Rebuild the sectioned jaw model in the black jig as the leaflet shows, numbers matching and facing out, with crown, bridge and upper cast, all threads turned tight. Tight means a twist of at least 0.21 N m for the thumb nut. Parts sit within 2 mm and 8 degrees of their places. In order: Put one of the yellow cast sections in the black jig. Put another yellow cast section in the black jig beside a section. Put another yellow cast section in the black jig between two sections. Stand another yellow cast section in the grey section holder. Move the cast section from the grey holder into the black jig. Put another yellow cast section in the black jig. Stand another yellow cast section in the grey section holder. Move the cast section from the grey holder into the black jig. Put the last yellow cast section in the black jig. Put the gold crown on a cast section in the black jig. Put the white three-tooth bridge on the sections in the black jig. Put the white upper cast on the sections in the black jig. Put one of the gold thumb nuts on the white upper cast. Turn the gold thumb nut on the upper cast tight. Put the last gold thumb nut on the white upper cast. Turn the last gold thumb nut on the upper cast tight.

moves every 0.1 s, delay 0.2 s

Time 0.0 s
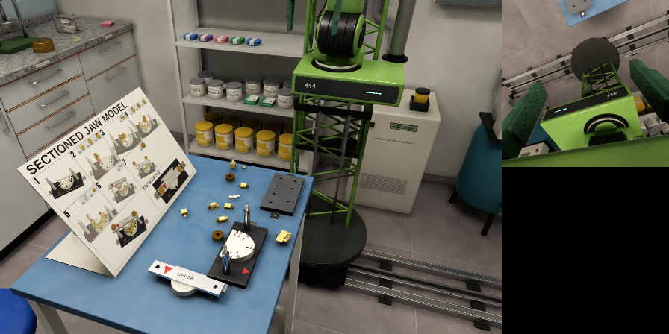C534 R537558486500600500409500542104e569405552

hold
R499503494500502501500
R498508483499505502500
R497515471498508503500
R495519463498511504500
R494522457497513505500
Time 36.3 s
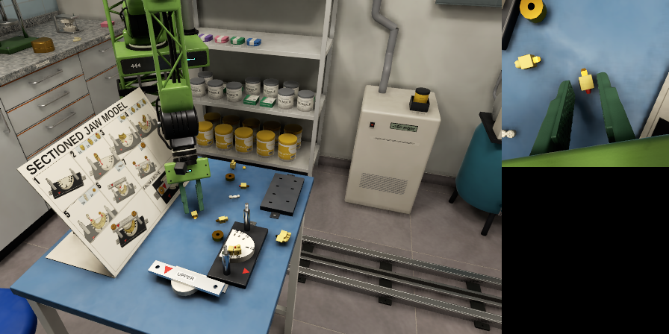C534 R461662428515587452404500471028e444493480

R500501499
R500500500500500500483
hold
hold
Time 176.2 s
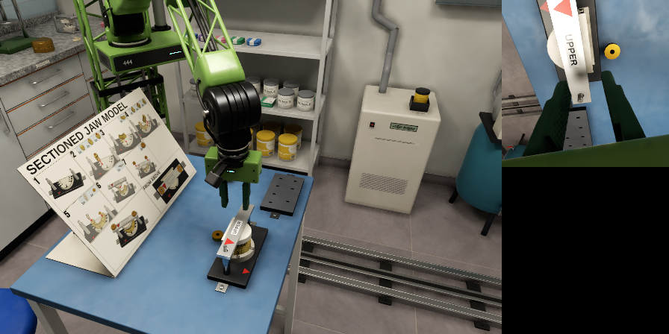C534 R490634407500600500401500517037e445509491

R496496543501483501500
R497498547501482500503
R496500549501482500500
R495503549500482500500
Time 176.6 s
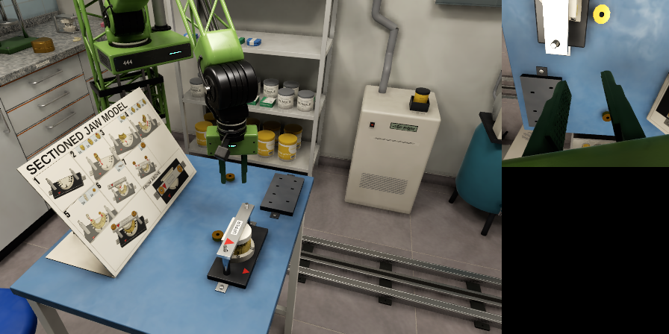C534 R488631425500600499400500492037e446493500

R496507546500482500500
R497511543501483501500
R497520540501483501500
R496529538501482500500
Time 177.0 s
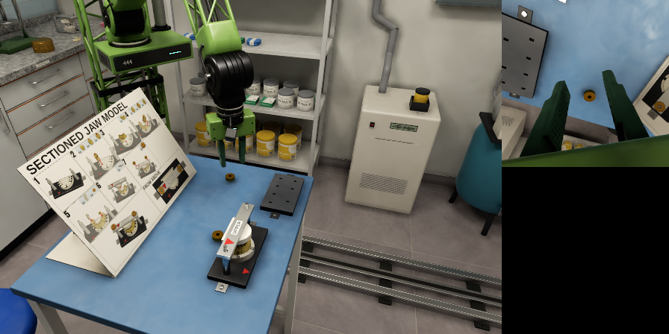C534 R487633446500600499406500465040e447482509

R497535533500482500500
R498538527500484500500
R498533520501487500500
R498523513501491500500
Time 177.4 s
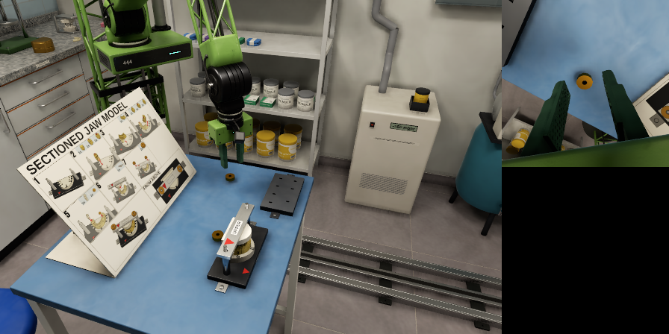C534 R485646461500600499418500442040e452483511

R499511507500495500500
hold
hold
hold
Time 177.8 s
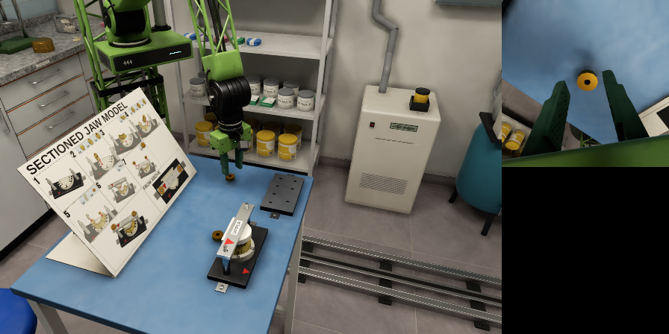C534 R485654466500600500426500433040e455488510

R498507503
R496513505
R496516505
R496515505
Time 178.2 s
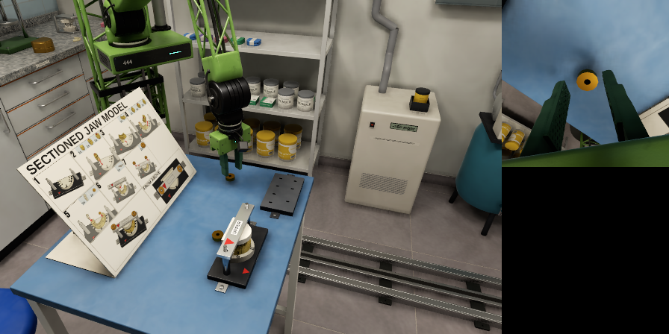C534 R484656467500600500426500433040e455488509

R497514503
R499512501500500500491
R500508500
R500504500
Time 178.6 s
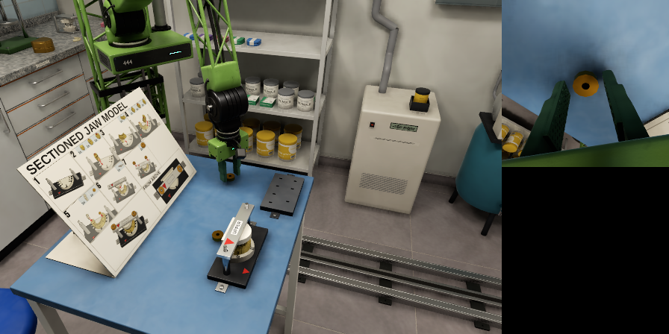C534 R483662468500600500426500433040e457493507

R500502500
R500501500500500500469
hold
hold
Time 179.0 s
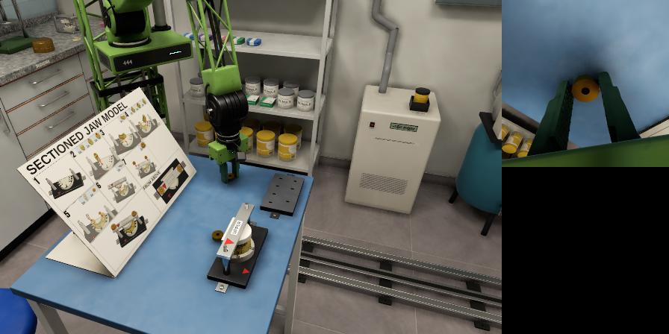C534 R483664468500600500426500433029e457495506

hold
hold
hold
R500489500
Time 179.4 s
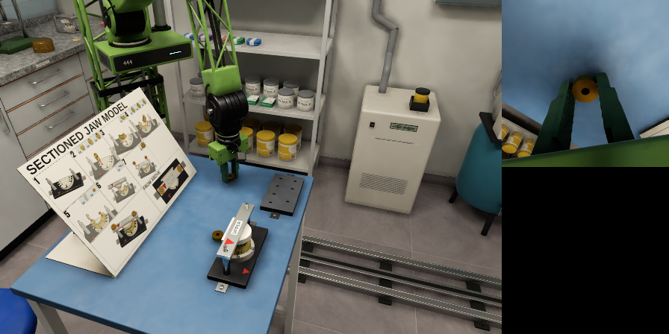C534 R483664468500600500426500433027e457495506

R501479498
R502477494500497500500
R503483487500492500500
R504486480501487500500
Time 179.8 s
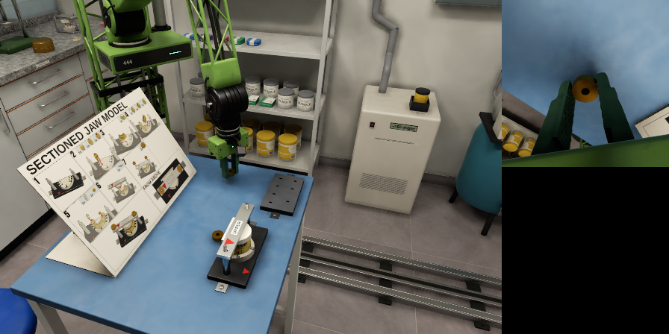C534 R483658468500600500426500433026e456491508

R506487475500483500500
R507489472500481500500
R507489471500481500500
R506487470500481500500
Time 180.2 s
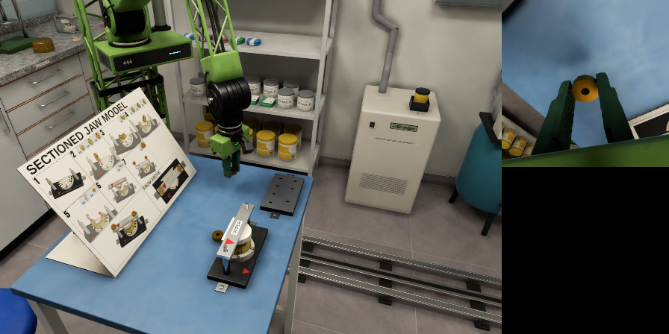C534 R485653459500600500442500419026e454489508

R507487470499481500500
R507488470499481500500
R507488471500481500500
R507488471500481500500
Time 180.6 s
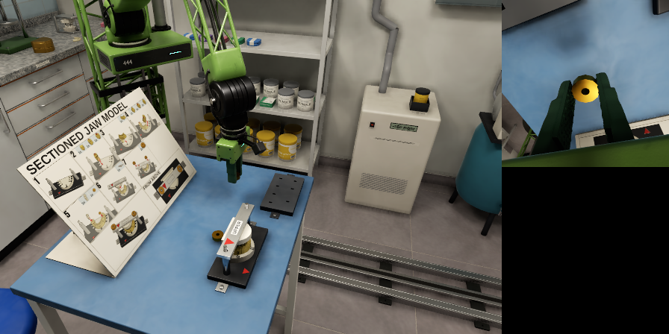C534 R488647446500600500467500406026e452491505

R507488471500481500500
R507488470500481500500
R507488470500481500500
R507488471499481500500
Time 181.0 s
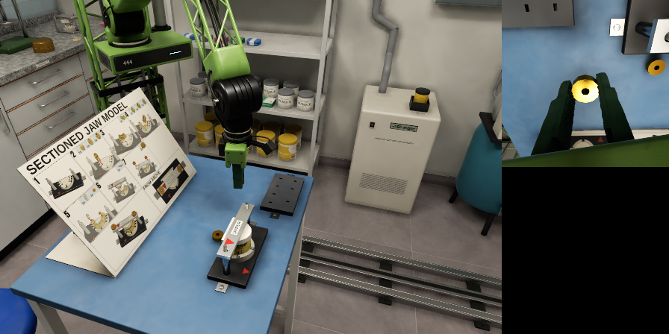C534 R491642433500600501495501400026e451495502

R507488472499481500500
R507489473500481500500
R506491476500482499500
R504494480500485499500
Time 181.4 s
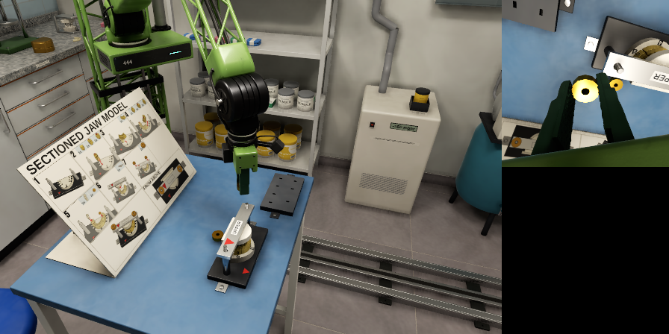C534 R494637421499600500524500403026e450499499

R503498485500490500500
R502507490
R502512494499499500500
R501509497
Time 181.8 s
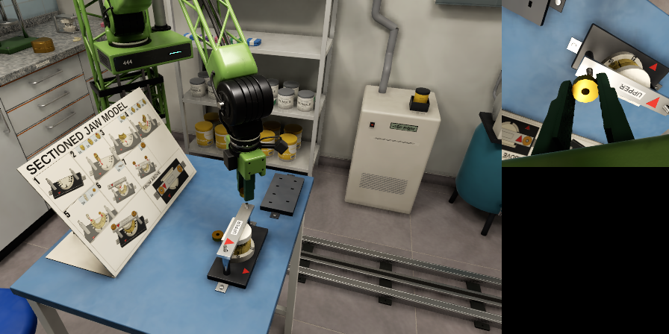C534 R496635413500600501542501409026e449505495

hold
hold
hold
R500503501
R500505501500499499500
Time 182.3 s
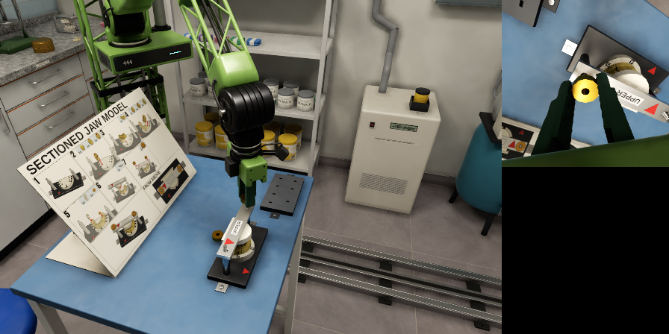C534 R496638412500600500542500409026e450508494

R500506501
R500505500500500500500
R500503500
hold
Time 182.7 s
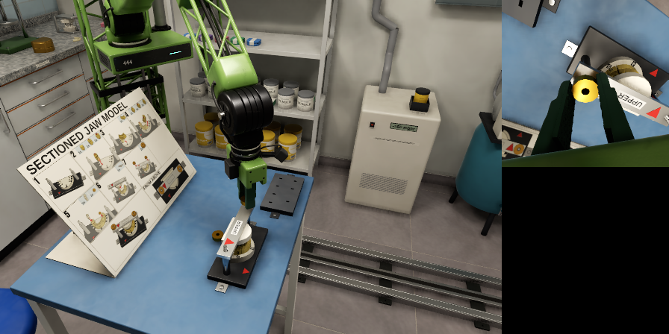C534 R496640412500600500543500410026e450508494

hold
hold
R500500500500483500500
R500500500500466500500
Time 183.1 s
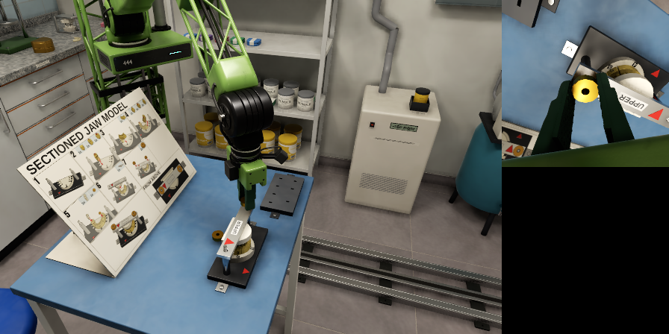C534 R496641412500600500543500410026e450509494

R500500500500459500500
R500500500500459500500
R500500500500459500500
R500500500500459500500
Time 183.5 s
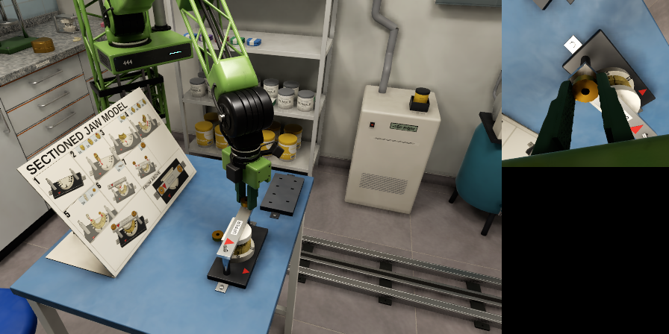C534 R496641412500600500575500434026e450509494

R500500500500459500500
R500499500500460500500
R500500500500465500500
R500503500500479500500
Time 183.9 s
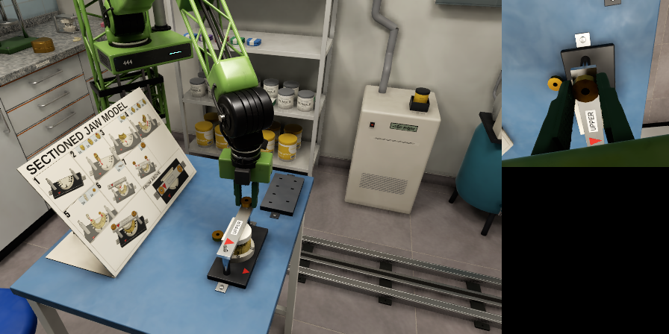C534 R496641412500600500599500489026e450509494

R500505500
hold
hold
hold
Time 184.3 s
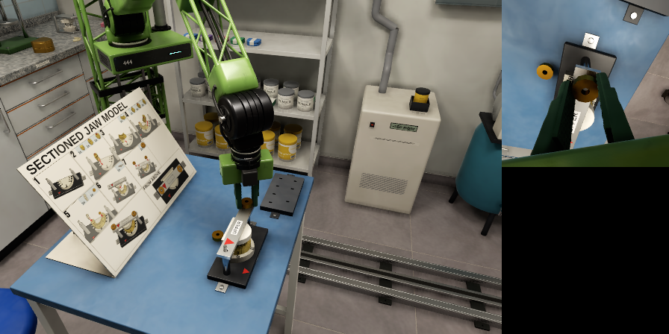C534 R496642412500600500598500522026e451510493

R500501500500503500500
R501501500500517500500
R500501500500532500500
R500501500500540500500
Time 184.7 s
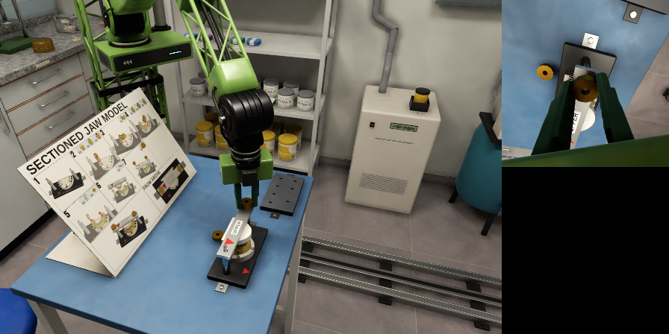C534 R496642412500600500599500517026e451510493

R500501500500542500500
R500501500500541500500
R500501500500541500500
R500501500500541500500
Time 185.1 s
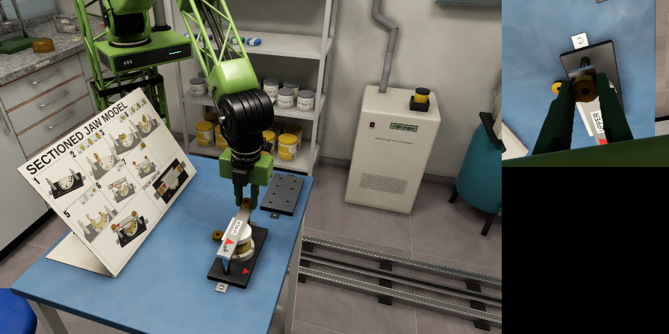C534 R496642412500600500592500460026e451510493

R500501500500541500500
R500501500500541500500
R500501500500541500500
R500501500500541500500
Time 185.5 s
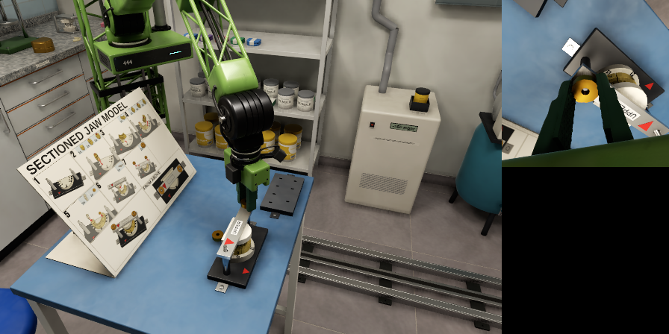C534 R496642412500600500552500415026e451510493

R500501500500541500500
R500501500500541500500
R500501500500541500500
R500501500500541500500
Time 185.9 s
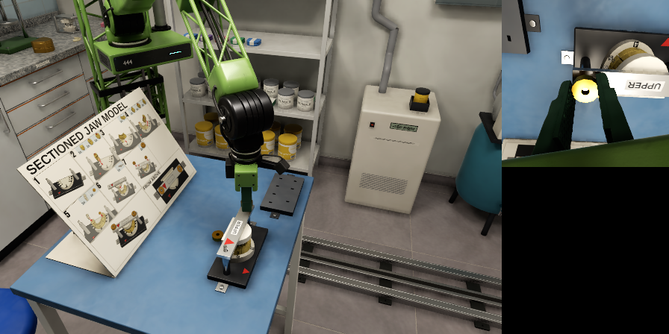C534 R496642412500600500494500400026e451510493

R500500500500541500500
R500500500500541500500
R500500500500541500500
R500500500500541500500
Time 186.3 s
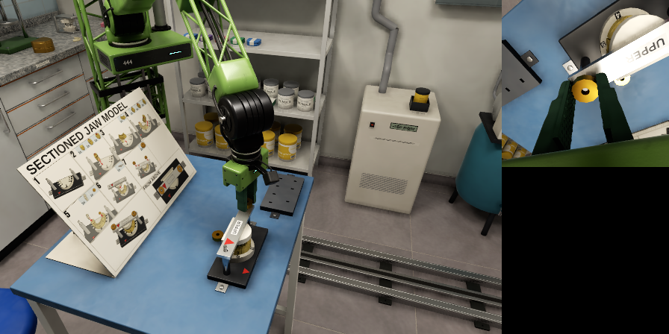C534 R496642412500600500437500422026e451510493

R500500500500541500500
R500500500500541500500
R500500501500541500500
R500500501500541500500
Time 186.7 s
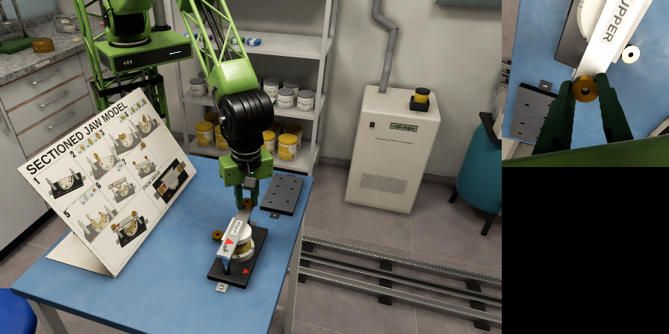C534 R496642412500600500404500472026e451510493

R500500501500541500500
R500500500500541500500
R500500500500541500500
R500500500500541500500
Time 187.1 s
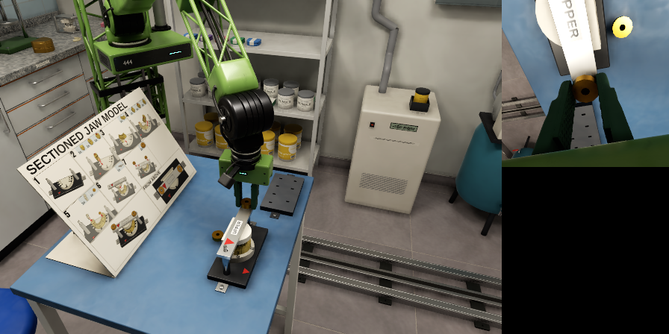C534 R496642412500600500405500533026e451510493

R501500501500541500500
R501500501500541500500
R501500500500541500500
R500500500500541500500
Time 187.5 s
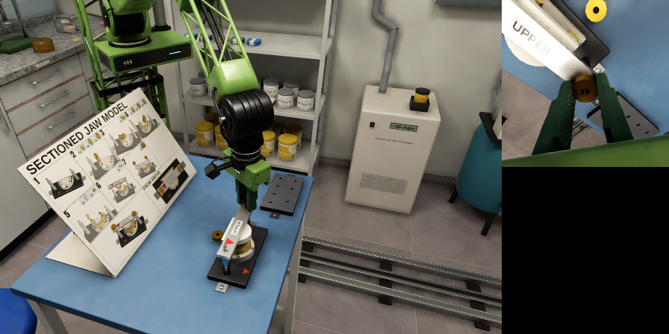C534 R496642412500600500441500581026e451510493

R500500500500541500500
R501500500500541500500
R501500500500541500500
R501500500500541500500
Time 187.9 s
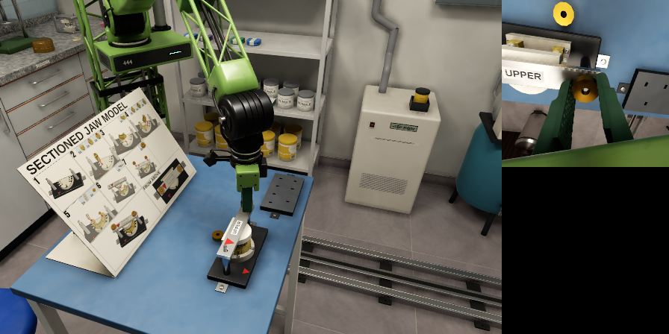C534 R496642412500600500499500600026e451510493

R501500500500541500500
R501500500500541500500
R501500500500532500500
R501500500500516500500
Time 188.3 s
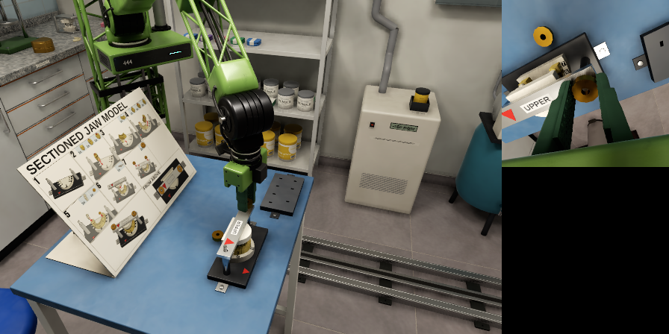C534 R496642412500600500556500583026e451510493

R501500500500504500510
hold
R500500500
hold
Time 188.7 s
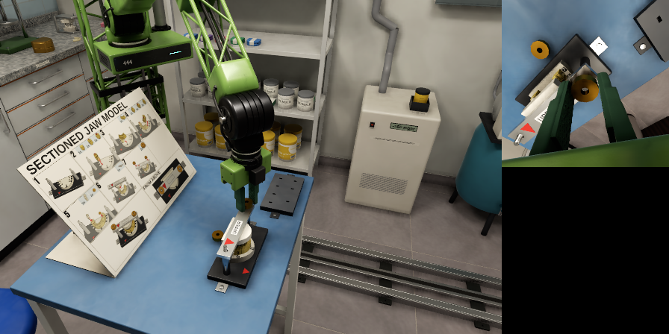C534 R496642412500600500573500568034e451510493

R499500500500491500500
R500500500500475500500
R500500500500463499500
R500500500500460499500
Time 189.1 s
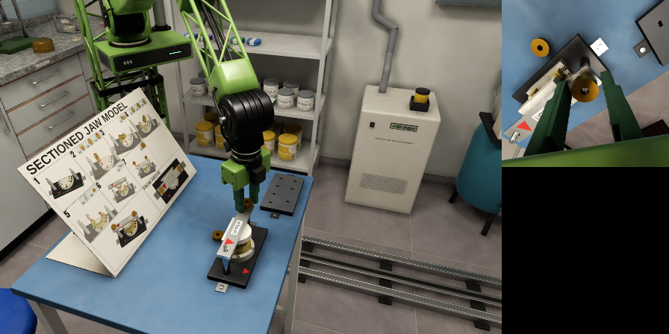C534 R496642412500600500566500575036e451510493

R500500500500460500500
R501500500500459500500
R500500500500459500500
R499500500500460500500
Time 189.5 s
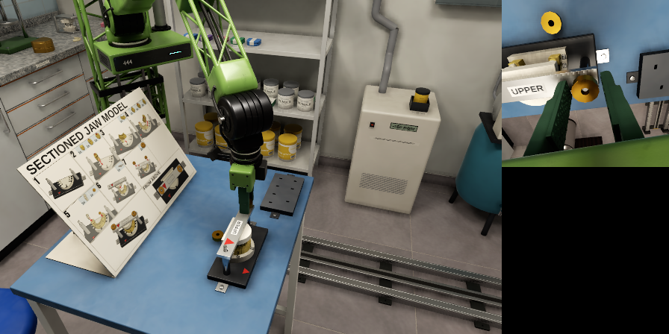C534 R496642412500600500512500599036e450510493

R500500500500460500500
R501500500500460500500
R500500500500460500500
R500500500500459500500
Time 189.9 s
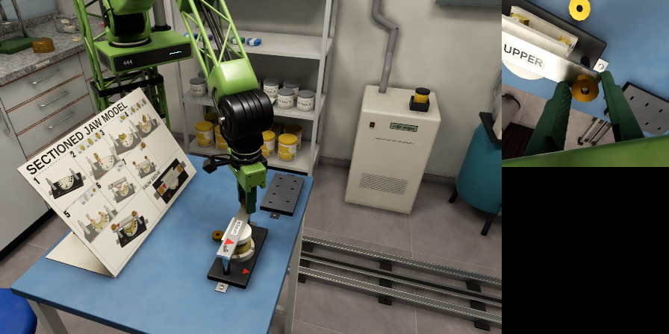C534 R496642412500600500453500589036e450510493

R500500500500459500500
R500500500500460500500
R500500500500460500500
R500500500500460500500
